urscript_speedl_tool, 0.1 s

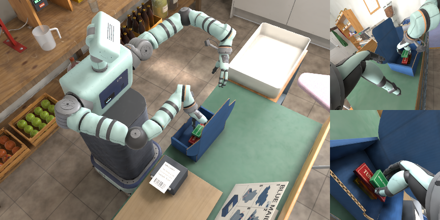R 92 1109 661, -10 97 -24, 83 -5 -56, 36, tips 13 14 105, 18 62 106, 3 63 105. L 185 981 861, -30 93 -22, -25 14 96, 81, tips 13 10 103, 18 -89 104, 4 -89 105. Base. Camera 1175, -5 82 57, 100 6 0

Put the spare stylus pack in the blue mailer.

speedl(in_tool([0.005, -0.001, 0.011, 0.00, 0.00, 0.00]), a=5) # right
rq_move(188) # right
set_thumb([0.000, 0.000, 0.000]) # right
set_index([0.000, 0.000, 0.000]) # right
set_middle([0.000, 0.000, 0.000]) # right
speedl(in_tool([0.000, 0.000, 0.000, 0.00, 0.00, 0.00]), a=5) # left
rq_move(0) # left
set_thumb([0.000, 0.000, 0.000]) # left
set_index([0.000, 0.000, 0.000]) # left
set_middle([0.000, 0.000, 0.000]) # left
set_base([0.000, 0.000, 0.00])
